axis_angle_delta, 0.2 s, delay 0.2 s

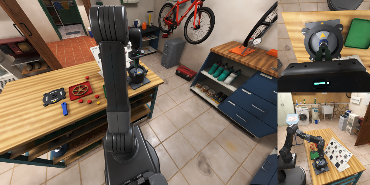R 549 -256 163, 0 0 -100, -22 97 0, 8. Base. Camera -95 -30 586, 62 -24 -74, -36 -93 0

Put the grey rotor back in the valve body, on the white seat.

position: -0.1 0.0 -0.9; gripper: 0.0
base: 0.0 0.0 0.0
